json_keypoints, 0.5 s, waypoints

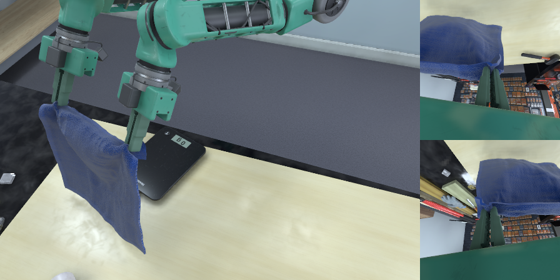R 729 -267 479, 60 -4 -80, -9 99 -12, 5. L 747 -38 480, 60 -5 -80, 24 96 13, 4. Base. Camera 1013 358 993, -53 -41 -74, -55 84 -7
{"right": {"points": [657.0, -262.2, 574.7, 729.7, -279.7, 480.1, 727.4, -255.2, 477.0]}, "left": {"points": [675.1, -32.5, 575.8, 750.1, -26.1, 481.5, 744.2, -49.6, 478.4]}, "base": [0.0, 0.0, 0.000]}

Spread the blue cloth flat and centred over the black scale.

{"right": {"points": [586.7, -257.8, 486.3, 636.8, -275.5, 377.9, 633.9, -249.2, 375.5]}, "left": {"points": [605.0, -28.3, 486.4, 657.0, -22.6, 378.0, 651.7, -41.8, 376.2]}, "base": [-0.2, 0.0, 0.000]}
